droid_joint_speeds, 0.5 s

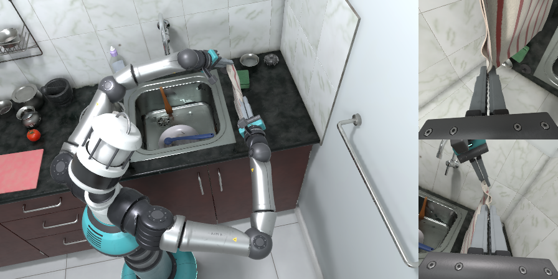R joints 59 63 -49 104 -68 18 -53, 550 -142 464, 71 70 -1, 65 -66 37, 2. L joints 115 11 -105 56 -95 51 -71, 676 2 473, 77 -18 -61, -48 47 -74, 3. Torso joints 180. Camera -148 -586 1394, 43 39 -81, 57 -81 -9

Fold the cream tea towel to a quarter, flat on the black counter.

[0.07, 0.03, -0.07, 0.06, -0.09, -0.05, 0.18, 0.99, 0.02, 0.02, 0.03, 0.00, 0.05, 0.05, -0.07, 1.00, 0.000]
